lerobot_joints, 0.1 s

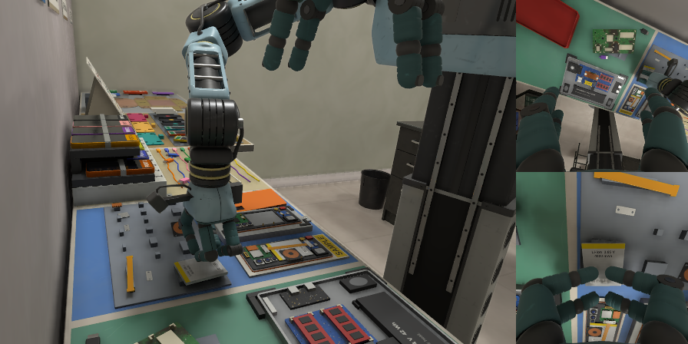R joints 56 47 -92 99 -118 68 -19, 412 -200 32, -1 0 -100, -24 -97 0, 7, tips 19 -11 109, 19 11 109, -19 11 109, -19 -11 109. L joints 89 19 -76 94 -90 104 -16, 449 22 350, 0 0 -100, 0 -100 0, 112, tips 19 66 131, 19 -66 131, -19 -66 131, -19 66 131. Torso joints 809. Base. Camera 726 201 356, -68 -66 -32, -71 70 7
{"right_j1.pos": 55.7, "right_j2.pos": 47.5, "right_j3.pos": -91.7, "right_j4.pos": 98.6, "right_j5.pos": -118.2, "right_j6.pos": 67.9, "right_j7.pos": -19.1, "right_grip.pos": 6, "right_thumb_x.pos": 18.6, "right_thumb_y.pos": -11.4, "right_thumb_z.pos": 108.8, "right_index_x.pos": 18.6, "right_index_y.pos": 11.4, "right_index_z.pos": 108.9, "right_middle_x.pos": -18.6, "right_middle_y.pos": 11.1, "right_middle_z.pos": 108.5, "right_ring_x.pos": -18.6, "right_ring_y.pos": -11.4, "right_ring_z.pos": 108.8, "left_j1.pos": 89.2, "left_j2.pos": 19.1, "left_j3.pos": -76.2, "left_j4.pos": 93.5, "left_j5.pos": -90.1, "left_j6.pos": 103.6, "left_j7.pos": -15.7, "left_grip.pos": 100, "left_thumb_x.pos": 18.6, "left_thumb_y.pos": 66.1, "left_thumb_z.pos": 131.0, "left_index_x.pos": 18.6, "left_index_y.pos": -66.1, "left_index_z.pos": 131.0, "left_middle_x.pos": -18.6, "left_middle_y.pos": -66.1, "left_middle_z.pos": 131.0, "left_ring_x.pos": -18.6, "left_ring_y.pos": 66.2, "left_ring_z.pos": 131.0, "t1.pos": 809.0, "forward.pos": 0.0, "left.pos": 0.0, "turn_left.pos": 0.0}

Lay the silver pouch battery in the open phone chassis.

{"right_j1.pos": 55.5, "right_j2.pos": 47.4, "right_j3.pos": -91.8, "right_j4.pos": 98.5, "right_j5.pos": -118.8, "right_j6.pos": 67.7, "right_j7.pos": -18.7, "right_grip.pos": 6, "right_thumb_x.pos": 18.6, "right_thumb_y.pos": -11.4, "right_thumb_z.pos": 108.7, "right_index_x.pos": 18.6, "right_index_y.pos": 11.1, "right_index_z.pos": 108.7, "right_middle_x.pos": -18.6, "right_middle_y.pos": 11.2, "right_middle_z.pos": 108.4, "right_ring_x.pos": -18.6, "right_ring_y.pos": -11.1, "right_ring_z.pos": 108.7, "left_j1.pos": 89.2, "left_j2.pos": 19.1, "left_j3.pos": -76.2, "left_j4.pos": 93.5, "left_j5.pos": -90.1, "left_j6.pos": 103.6, "left_j7.pos": -15.7, "left_grip.pos": 100, "left_thumb_x.pos": 18.6, "left_thumb_y.pos": 66.1, "left_thumb_z.pos": 131.0, "left_index_x.pos": 18.6, "left_index_y.pos": -66.1, "left_index_z.pos": 131.0, "left_middle_x.pos": -18.6, "left_middle_y.pos": -66.1, "left_middle_z.pos": 131.0, "left_ring_x.pos": -18.6, "left_ring_y.pos": 66.2, "left_ring_z.pos": 131.0, "t1.pos": 809.0, "forward.pos": -0.3, "left.pos": -0.1, "turn_left.pos": 0.0}
